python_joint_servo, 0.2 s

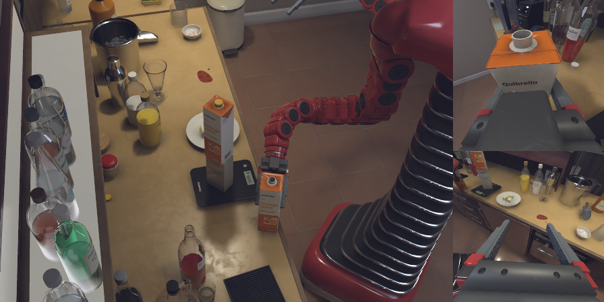R joints 78 18 -32 11 33 -37 104, 647 -194 277, 30 84 -46, 94 -33 1, 80. L joints 35 1 -21 31 -100 -24 51, 270 557 145, -37 83 -41, 92 40 0, 66. Torso joints 819. Camera -144 1464 1522, 35 -56 -75, -85 -53 0
right.servo_j([1.357, 0.311, -0.566, 0.195, 0.575, -0.650, 1.822])
right.gripper.move(0.080)
left.servo_j([0.617, 0.010, -0.372, 0.533, -1.742, -0.421, 0.896])
left.gripper.move(0.066)
torso.move(0.819)

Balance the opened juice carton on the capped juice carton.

right.servo_j([1.357, 0.310, -0.566, 0.196, 0.573, -0.651, 1.821])
left.servo_j([0.571, 0.025, -0.376, 0.554, -1.765, -0.430, 0.804])
left.gripper.move(0.058)
